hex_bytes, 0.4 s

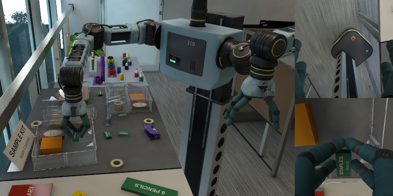R -239 563 888, 1 100 1, 99 -1 15, 0, tips 19 -5 130, 19 8 130, -19 17 131, -19 -19 131. L 314 388 707, 0 100 0, -100 0 8, 112, tips 19 66 131, 19 -66 131, -19 -66 131, -19 66 131. Base. Camera 1451, 2 42 91, 100 -4 0

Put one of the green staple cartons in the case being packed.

7697E18E78027EE789FFB800800800800800800800800800800800800800800800800800800000800800800800800800800800800800800800800800800
